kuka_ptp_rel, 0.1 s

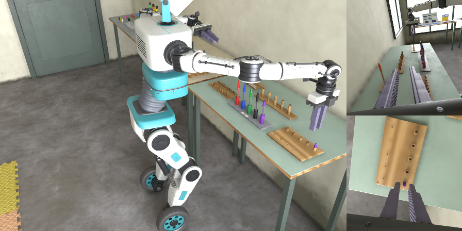R joints 99 60 -108 49 100 -86 68, 507 -581 122, -1 1 -100, 99 16 0, 20. L joints 68 83 -79 97 -15 63 -95, 448 250 243, 20 -95 -24, -98 -21 0, 26. Torso joints 334. Base. Camera -386 -1405 890, 26 80 -54, 94 -34 -4

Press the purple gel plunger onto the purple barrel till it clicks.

R: PTP_REL {A1 -3.10, A2 -1.25, A3 0.74, A4 -2.98, A5 0.82, A6 1.87, A7 -1.74}
